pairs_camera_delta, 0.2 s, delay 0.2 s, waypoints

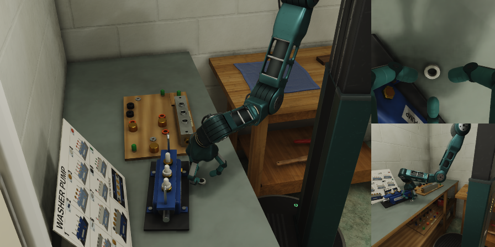R 52 169 1332, 1 82 57, 51 49 -71, 48, tips 0 -32 137, 28 16 137, -28 16 137. Base. Camera 934, -2 -82 -57

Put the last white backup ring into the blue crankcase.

position x=+1 y=+21 z=+16 rotation rx=-0.1 ry=-0.3 rz=-0.1 grip=-13 thumb thumb_x=+0 thumb_y=+7 thumb_z=+0 index index_x=-6 index_y=-4 index_z=+0 middle middle_x=+7 middle_y=-4 middle_z=+0 | base forward=+0 left=+0 turn_left=+0.0
